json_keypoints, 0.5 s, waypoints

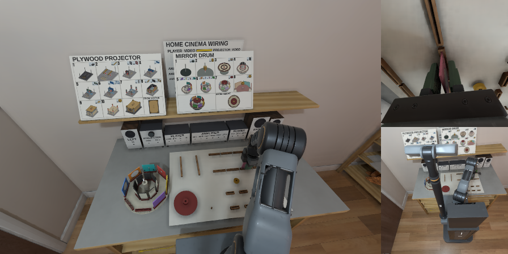R 499 -221 39, 0 0 -100, -100 -1 0, 18. Base. Head -6 39. Camera 25 158 740, 77 -8 -63, -10 -100 0
{"arm": {"points": [499.1, -220.7, 159.2, 517.9, -220.7, 39.1, 479.7, -221.0, 39.2]}, "base": [0.0, 0.0, 0.000], "head": [-0.100, 0.682]}

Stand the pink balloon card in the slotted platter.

{"arm": {"points": [499.1, -220.6, 159.5, 509.5, -220.9, 39.5, 488.3, -221.0, 39.6]}, "base": [0.1, 0.0, 0.000], "head": [-0.112, 0.685]}
